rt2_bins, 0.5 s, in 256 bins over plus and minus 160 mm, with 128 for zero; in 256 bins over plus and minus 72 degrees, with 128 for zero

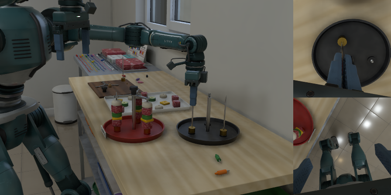R 346 -69 333, 0 0 -100, 0 -100 0, 110. L 627 237 131, 1 0 -100, -14 99 0, 4. Base. Camera 967 -852 499, -42 86 -30, 90 44 0

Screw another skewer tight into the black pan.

0 128 128 128 128 128 128 0 128 128 128 128 128 106 210 128 128 128
